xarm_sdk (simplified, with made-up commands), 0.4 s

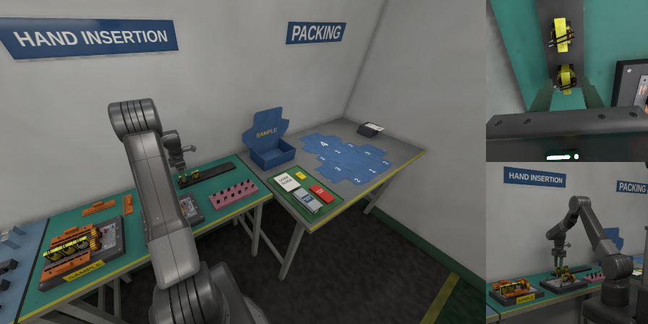R 664 -126 70, 0 0 -100, -100 1 0, 44. Base. Camera -94 -46 701, 67 -41 -62, -52 -85 0
arm.set_servo_cartesian([663.7, -126.1, 69.6, 179.8, 0.0, -90.5])
arm.set_gripper_position(338)
base.move(0.0, 0.0, 0.0)

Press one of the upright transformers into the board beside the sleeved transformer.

arm.set_servo_cartesian([663.9, -125.8, 45.3, 179.8, 0.0, -90.5])
base.move(-0.2, -0.2, 0.0)
